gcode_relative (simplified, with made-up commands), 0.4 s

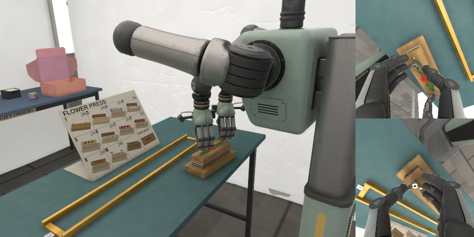R 341 -123 111, 1 5 -100, -80 60 2, 33, tips 0 -26 144, 23 22 146, 0 25 147, -23 24 146. L 342 37 123, 0 0 -100, 83 -56 0, 34, tips 0 26 145, 23 -22 146, 0 -26 147, -23 -24 146. Base. Camera -224 821 554, 62 -71 -32, -76 -65 -3

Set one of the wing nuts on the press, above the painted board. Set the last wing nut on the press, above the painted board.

T1 G91 G1 X-0.1 Y0.1 Z-7.9 A0.0 B0.0 C0.0 S18.3
T2 G91 G1 X0.0 Y0.0 Z0.0 A0.0 B0.0 C0.0 S18.4
